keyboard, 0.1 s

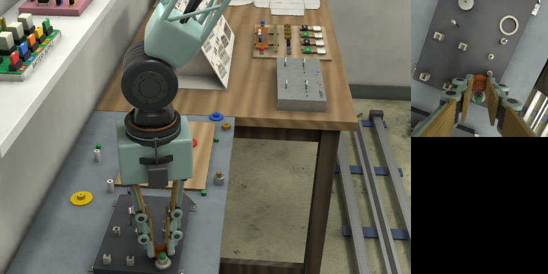R -86 706 769, 0 100 1, 99 0 16, 23. Base. Camera 759, 0 53 85, 100 0 0

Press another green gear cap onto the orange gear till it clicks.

> r4 z6
